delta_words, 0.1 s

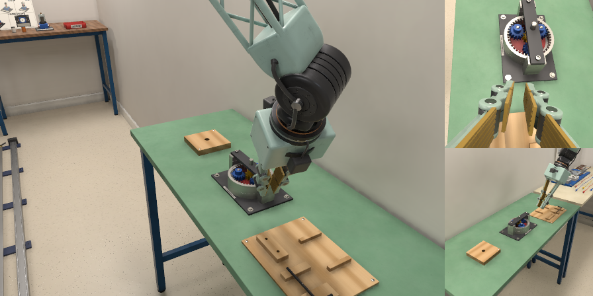R 105 453 672, -7 86 51, 96 -8 27, 18. Base. Camera 575, 0 47 88, 100 0 0

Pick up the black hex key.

R right 16 down 11 near 57 tipaway 8 ccw 6 tipleft 3 B500500500
